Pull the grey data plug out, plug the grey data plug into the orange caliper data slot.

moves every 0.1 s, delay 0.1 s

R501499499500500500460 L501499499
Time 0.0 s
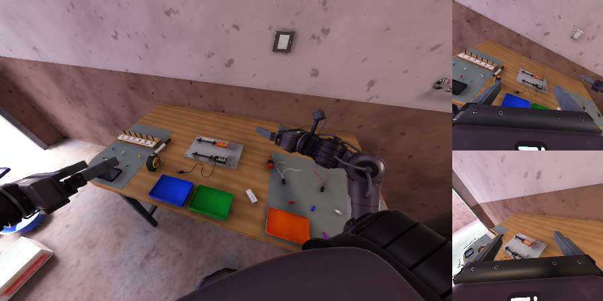C546 R539587363448524582584527546110e582622253 L422573308529534589593467482110e386593190

R498501499499501500460
R494504499498502499460 L500499499
R487509500495504498500
R479515500492506497500
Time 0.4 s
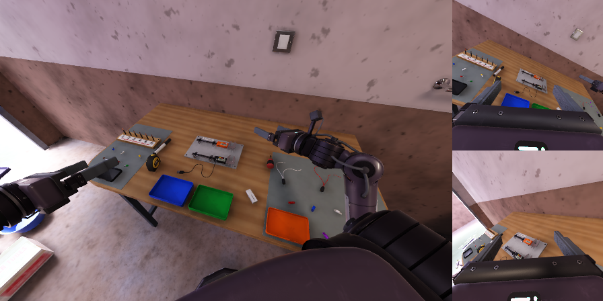C546 R536589363451528582586528542098e581622254 L422572308529535589593467482110e386593190

R472520500490508495460
R469523500488509495460
R469524500487510495460e489502529
R471523499487510494472e480503535
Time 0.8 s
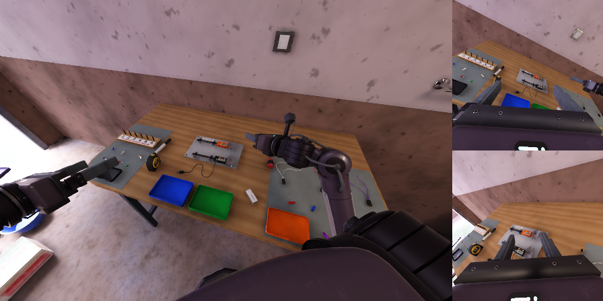C546 R525598363462543582592528528047e580622259 L422572308529535589593467482110e386593190

R472522499488509494500e470504535
R472521499489509495500e459506526
R468523499489509495500e461504519
R463525498488509495500e472499520
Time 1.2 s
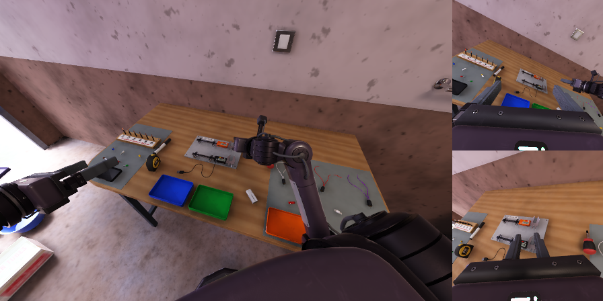C546 R512608363478560577597524509026e568624272 L422572308529535589593467482110e386593190

R463527498488509495500e474496522
R465527499488509494500e469495523
R468526500487510494500e467494519
R473526500487510495500e468493516
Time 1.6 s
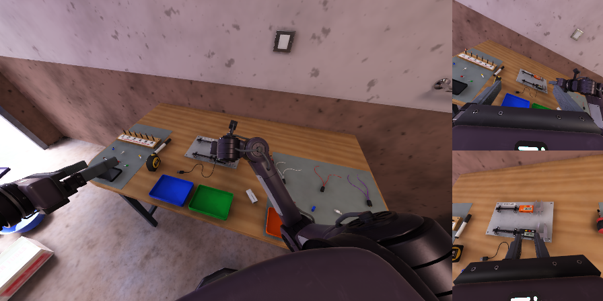C546 R494621363496577564599513489026e551623283 L422572308529535589593467482110e387593190

R479527501488509495500
R484528503490508496500
R490529506492506497500
R496529509493505497500
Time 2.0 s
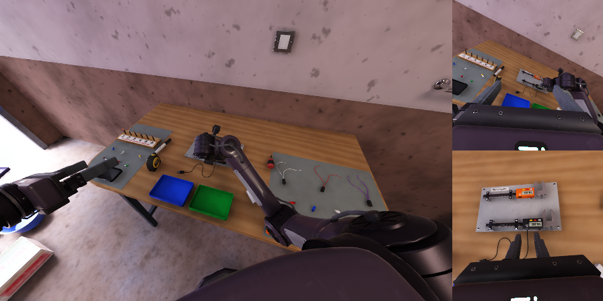C546 R486634365509586551597504476026e543619289 L422572308529534589593467482110e387593190

R500524508495504498500
R502516505497503499500
R503508502
R502502500499500501500
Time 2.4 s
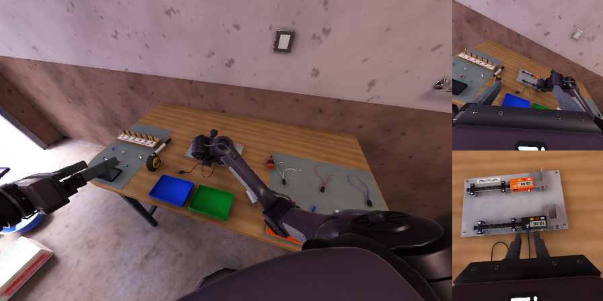C546 R486642367514588545596500471026e543618292 L422572308529535589593467482110e387593189

hold
hold
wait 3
R502499499
hold
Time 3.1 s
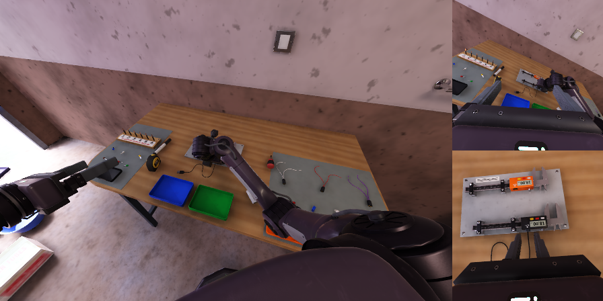C546 R486642368513588545596500471026e543618292 L422572308529534589593467482110e387593189

R502499499
hold
hold
R501503500
R501506502
